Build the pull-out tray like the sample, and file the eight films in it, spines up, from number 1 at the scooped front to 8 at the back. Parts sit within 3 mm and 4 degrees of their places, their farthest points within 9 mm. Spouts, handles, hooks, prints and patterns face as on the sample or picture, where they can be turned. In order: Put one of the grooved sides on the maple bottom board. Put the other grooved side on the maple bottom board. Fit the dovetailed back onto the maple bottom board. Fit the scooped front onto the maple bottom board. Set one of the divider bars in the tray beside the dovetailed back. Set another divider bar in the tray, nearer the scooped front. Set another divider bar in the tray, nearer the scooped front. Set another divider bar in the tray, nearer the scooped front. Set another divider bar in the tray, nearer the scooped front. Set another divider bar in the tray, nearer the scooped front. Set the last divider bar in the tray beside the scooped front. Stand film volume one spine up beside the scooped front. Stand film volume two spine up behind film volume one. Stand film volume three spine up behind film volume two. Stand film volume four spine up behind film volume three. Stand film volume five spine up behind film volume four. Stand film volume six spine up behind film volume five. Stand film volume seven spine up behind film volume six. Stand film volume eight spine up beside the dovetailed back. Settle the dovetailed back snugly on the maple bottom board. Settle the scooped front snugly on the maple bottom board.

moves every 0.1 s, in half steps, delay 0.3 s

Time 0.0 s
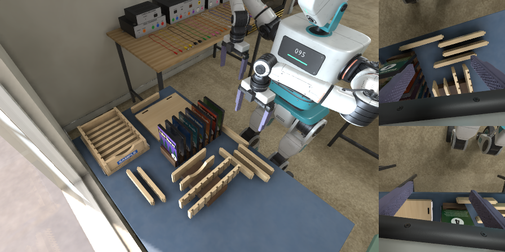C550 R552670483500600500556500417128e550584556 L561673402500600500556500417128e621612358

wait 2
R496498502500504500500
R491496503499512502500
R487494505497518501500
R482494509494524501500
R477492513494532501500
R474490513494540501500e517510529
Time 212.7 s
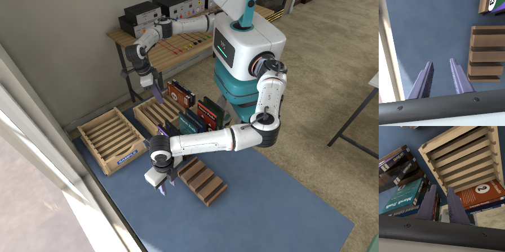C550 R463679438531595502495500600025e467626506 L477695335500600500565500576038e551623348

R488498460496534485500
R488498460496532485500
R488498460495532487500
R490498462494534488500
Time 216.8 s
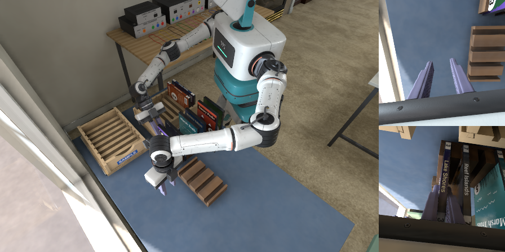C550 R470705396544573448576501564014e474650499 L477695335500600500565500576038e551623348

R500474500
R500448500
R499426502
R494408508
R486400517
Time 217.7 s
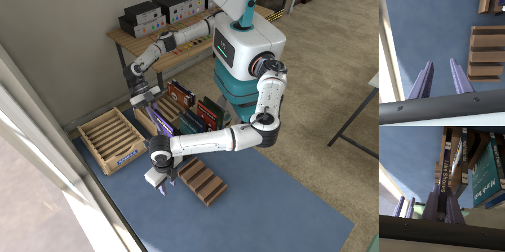C550 R467678400543573448577501564014e468637504 L477695335500600500565500576038e551623348

R453428562
R457434570500498500500
R468450585502494501500
R485466599503492502500
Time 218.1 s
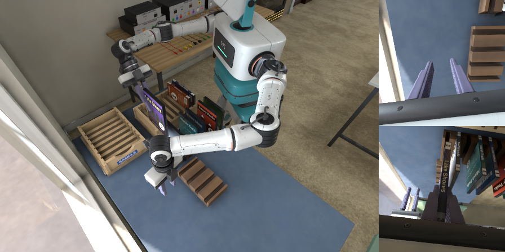C550 R457660413543573447577501564014e465628512 L477695335500600500565500576038e551623348

R501482605505488503500
R513492608507484505500
R522500610507482505500
R526504610507480505500
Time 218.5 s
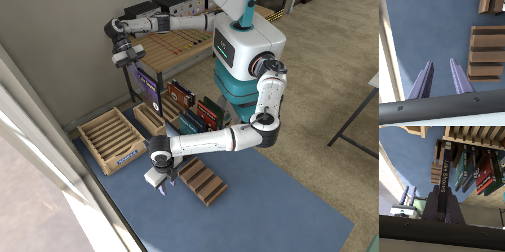C550 R453652434544575451573501569014e462625527 L477695335500600500565500576038e551623348

R534504609507476507500
R543502603509472508500
R551502588509468511500
R556502570508466513500
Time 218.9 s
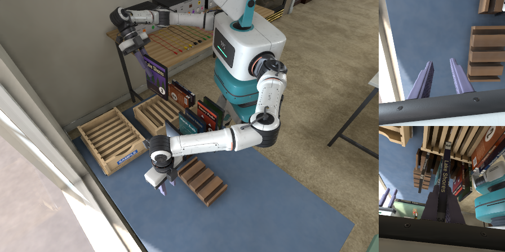C550 R458652459547580462562502579014e462626545 L477695335500600500565500576038e551623348

R554504549508466513500e507470522
R543504529508464513500e505456506
R528502516507464515500e502458489
R513502509504466515500e503458485
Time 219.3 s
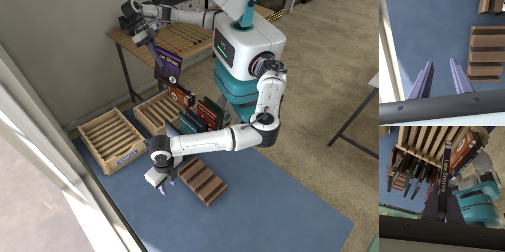C550 R470652475546586478541501591014e464623554 L477695335500600500565500576038e551623348

R503502507504468515500e506454485
R498502503501466516500e505458482
R496502502501466516500e506462485
R495502504501468516500e506468487
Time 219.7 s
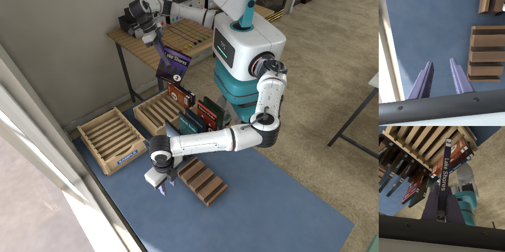C550 R474653478539592494515500599014e465613552 L477695335500600500565500576038e551623348

R495500504499468516500e509468494
R494500501497466515500e509470494
R494500501497466515500
R494500501496468517500
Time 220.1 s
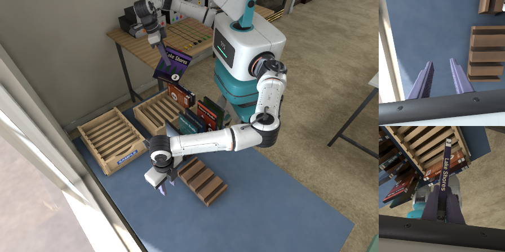C550 R473653478528596503489500599014e466605549 L477695335500600500565500576038e551623348

R494500501494468515500
R496500499494466515500
R497500498493466514500
R497500498492466512500
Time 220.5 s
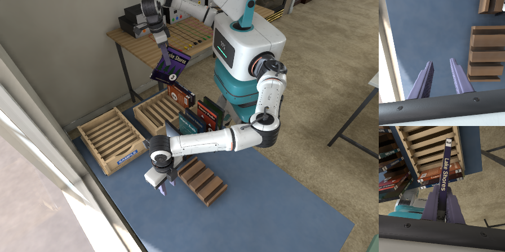C550 R471654479515599505464500593014e467603548 L477695335500600500565500576038e551623348

R496500499492468512500
R496500499491468513500
R497500498489466512500
R498500496489466512500
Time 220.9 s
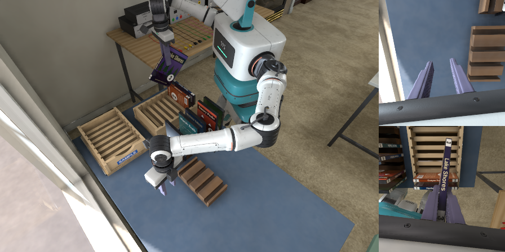C550 R470654478503600502441500581014e468603550 L477695335500600500565500576038e551623348

R496500495489468509500
R498498496487468508500
R498498496487466508500
R501498496487466508500
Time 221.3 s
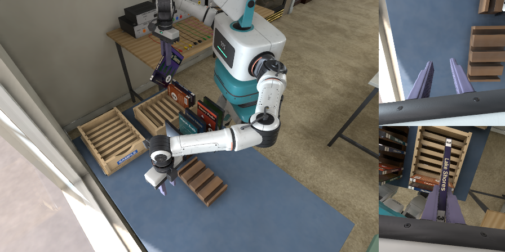C550 R470654477494600493422500563014e468605555 L477695335500600500565500576038e551623348

R501500496485468507500
R499498494484468506500
R501498496485466504500e509518533
R502498494485466504500
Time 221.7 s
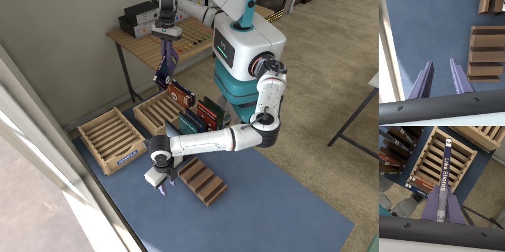C550 R470654476492598480408500540014e469609561 L477695335500600500565500576038e551623348

R502498494485466504500e505530528
R503498495483466503500
R502500497484468501500
R503498495484468499500
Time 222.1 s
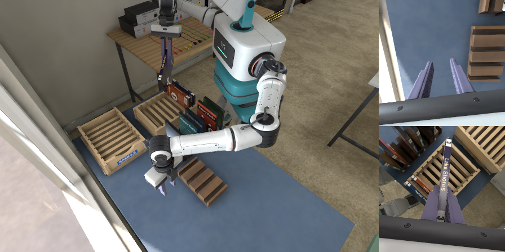C550 R470653475495594467401500515014e470615568 L477695335500600500565500576038e551623348

R505496496484466499500
R505498496484466499500
R505498496485466497500
R507498497485466497500
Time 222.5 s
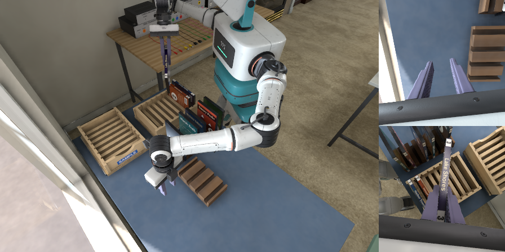C550 R471653474505589455401500489014e472621574 L477695335500600500565500576038e551623348

R507506497485466494500
R506512499485470494500
R503510499492482497500
hold
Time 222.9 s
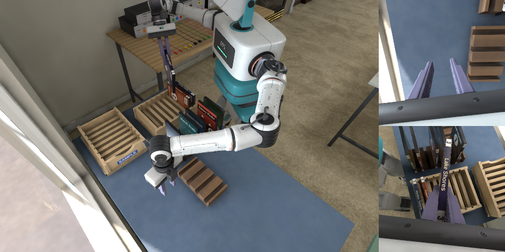C550 R472653474520583448407500463014e473627576 L477695335500600500565500576038e551623348

hold
R500498500500500500500
R502504501498498499500
R504532501492486497500
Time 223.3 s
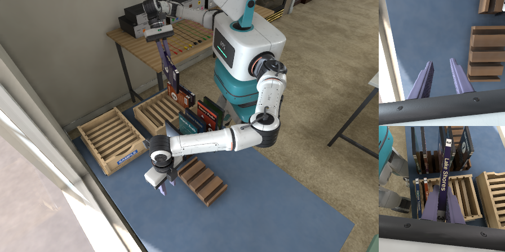C550 R472654474526581447410500456014e473629576 L477695335500600500565500576038e551623348

R506564499487472494500
R504588501488470492500
R504598501490474493500
R506594502493482495500
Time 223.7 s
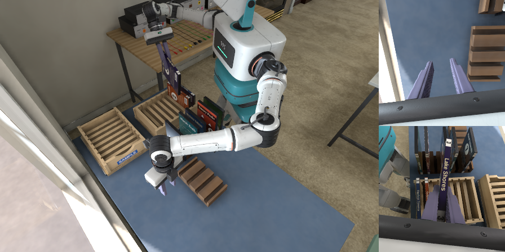C550 R473662474534578447416500446014e474634577 L477695335500600500565500576038e551623348

R503582502497488498500
R500556500
R500534500
R500514500500500500500e502500504
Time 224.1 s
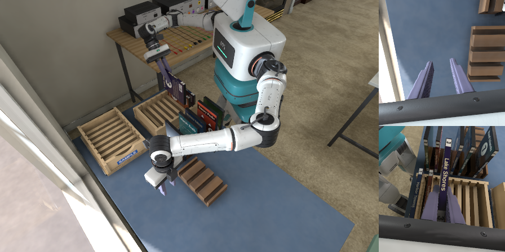C550 R474682474545573448425500434014e475645576 L477695335500600500565500576038e551623348

Re499494502
R500498500
hold
R499500502
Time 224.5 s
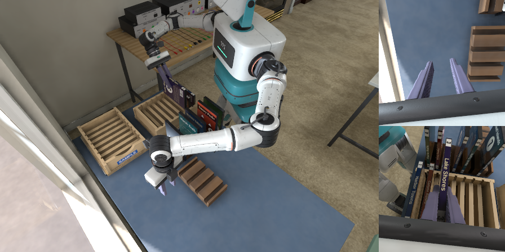C550 R474686474545573448425499434014e475646576 L477695335500600500565500576038e551623348

R499506502
R499514502
R499518502
R500520500498502499500
R502518497
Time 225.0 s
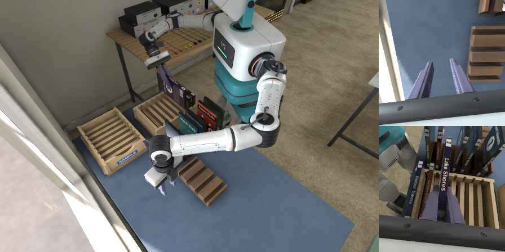C550 R474687474545573448425500434014e475646576 L477695335500600500565500576038e551623348

R503518495
R503524499
R502526501503500499500
R499526502
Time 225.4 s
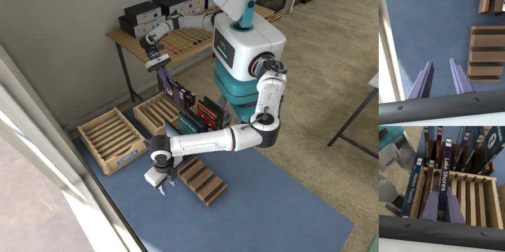C550 R474691474546571447425499434014e476648577 L477695335500600500565500576038e551623348

R499526502500498500500
R499526502
R501526503502500501500
R502522501
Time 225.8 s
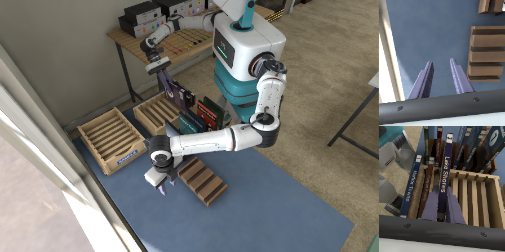C550 R474696474547570446425500434014e477650577 L477695335500600500565500576038e551623348

R502520501
hold
R501508498
hold
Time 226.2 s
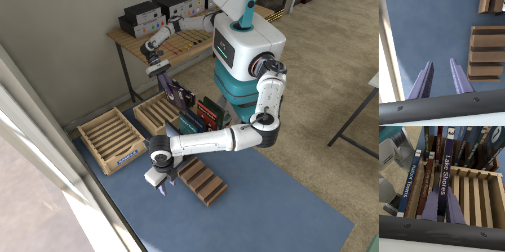C550 R474700474547569446425500434014e477652577 L477695335500600500565500576038e551623348

R503506499502500501500
hold
R503502499
R501498498505500503500
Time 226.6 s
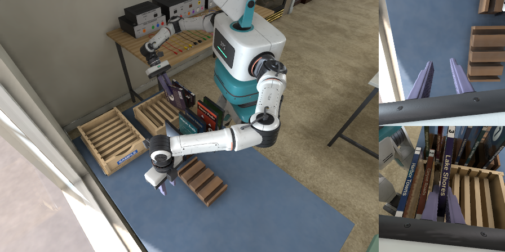C550 R474700474547570446425500434014e478652577 L477695335500600500565500576038e551623348

R500490500509500508500
R499480502514500512500
R497470505519500515500
R495464504521498519500
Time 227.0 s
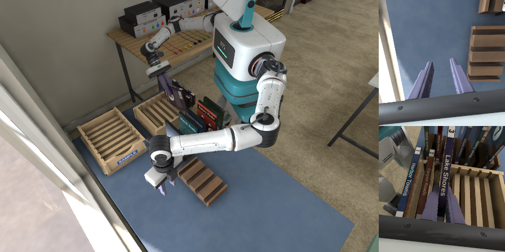C550 R474700474546571447425500434014e477651577 L477695335500600500565500576038e551623348

R495464504524498521500
R495470507522500520500
R495476507520500516500
R497484505514500512500
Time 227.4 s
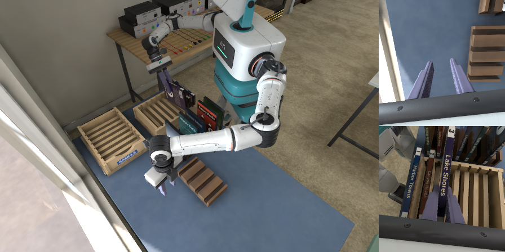C550 R473694475536584459425500434014e472644572 L477695335500600500565500576038e551623348

R499492502507500507500
R500496500503500502500
R500498500
hold
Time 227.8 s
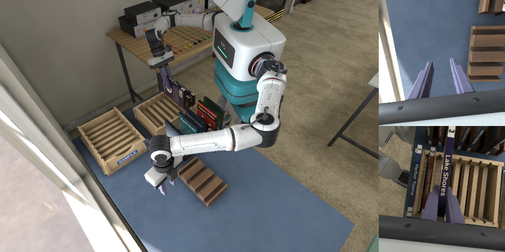C550 R472689476525592471425500434014e470639568 L477695335500600500565500576038e551623348

hold
R498506499
R498514499
R502516497
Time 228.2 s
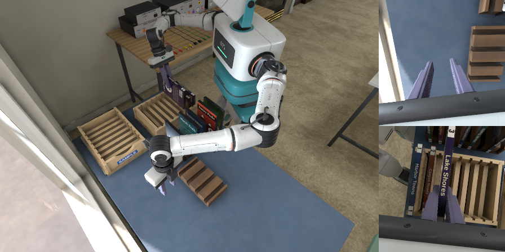C550 R472689476525593472425500434014e469639568 L477695335500600500565500576038e551623348

R503518495
R504520498498500499500
R502522501
R499522502497502498500
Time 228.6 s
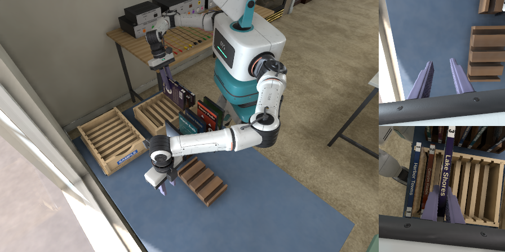C550 R472692476525593472425500434014e469641568 L477695335500600500565500576038e551623348

R496520502
R496520502498500499500e504504505
R499518502e502500504
R501518503
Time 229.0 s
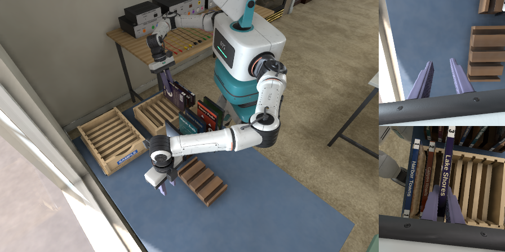C550 R472697476526592470425500434014e471643569 L477695335500600500565500576038e551623348

R500514500
R500508500498500499500
hold
hold
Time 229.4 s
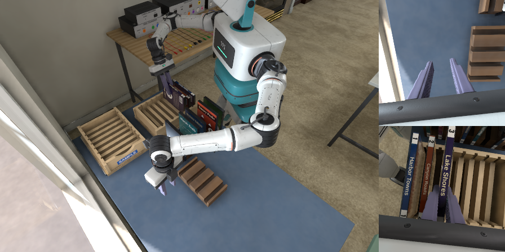C550 R472701476526591469425500434014e471644570 L477695335500600500565500576038e551623348

hold
R500508500
R499518502498500499500
R499528502497500498500
R498534503497500498500
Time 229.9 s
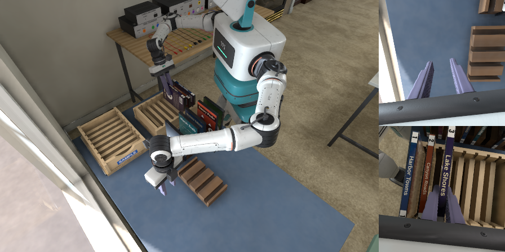C550 R472702476527591469425500434014e471645570 L477695335500600500565500576038e551623348

R498530503
R500522500498500499510
R500510500498500499504
hold
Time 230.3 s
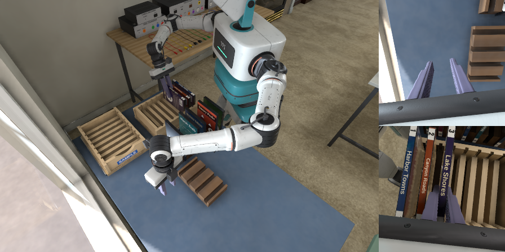C550 R472708477528590467425500434014e473648571 L477695335500600500565500576038e551623348

hold
hold
hold
hold
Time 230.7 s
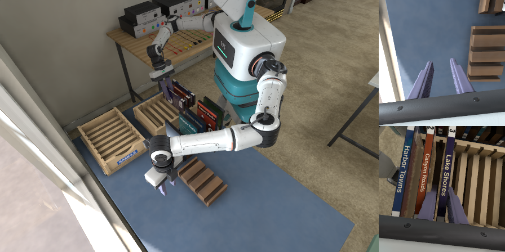C550 R472710477529590467425500434022e473648571 L477695335500600500565500576038e551623348

hold
hold
hold
hold
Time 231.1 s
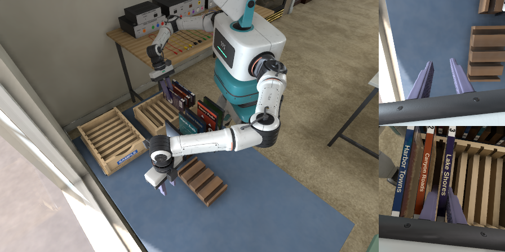C550 R472710477529590467425500434018e473648571 L477695335500600500565500576038e551623348

hold
hold
hold
hold
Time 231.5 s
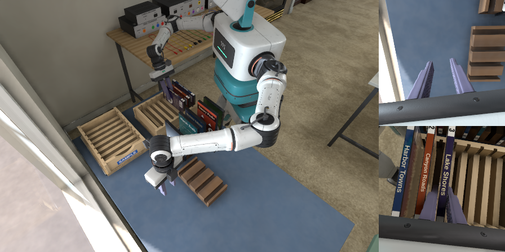C550 R472710477529590467425500434018e473648571 L477695335500600500565500576038e551623348

hold
hold
hold
hold
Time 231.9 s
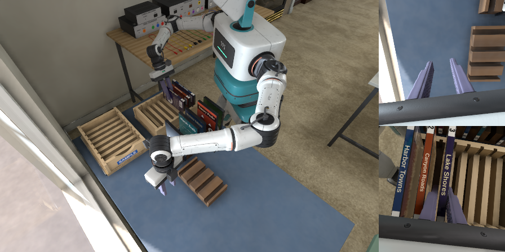C550 R472710477529590467425499434018e473648571 L477695335500600500565500576038e551623348

hold
hold
hold
hold
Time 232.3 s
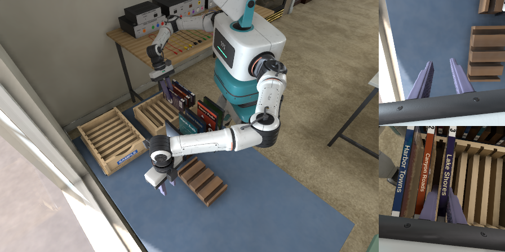C550 R472710477529590467425499434018e473648571 L477695335500600500565500576038e551623348

hold
hold
hold
hold
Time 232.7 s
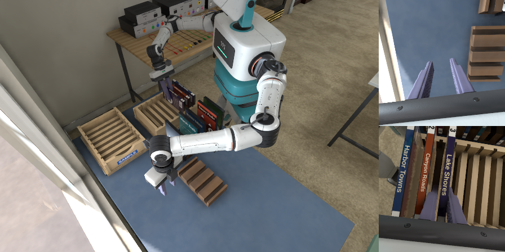C550 R472710477529590467425499434018e473648571 L477695335500600500565500576038e551623348

hold
R500490500
R500474500
R500450500
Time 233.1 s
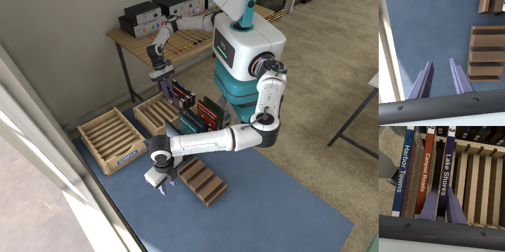C550 R472710477529590467425499434018e473648571 L477695335500600500565500576038e551623348

R500430500
R500416500
R498412499503502499507
R498428499503508502500
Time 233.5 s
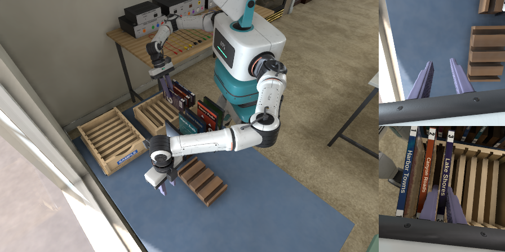C550 R472702477529590467425499434018e472644572 L477695335500600500565500576038e551623348

R498452499505514503500
R500476500507522505500
R498492499508528506500
R497498501511530505500e496480495
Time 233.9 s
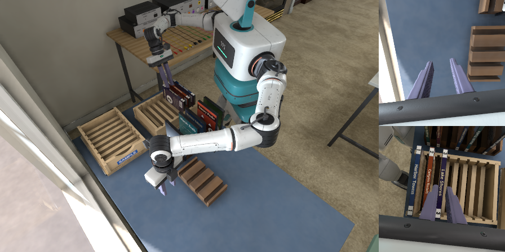C550 R471685477526591467422499438018e470638571 L477695335500600500565500576038e551623348

R497500501513532506500
R500502500513534506500
R502502501514534505500
R502502501514534505500
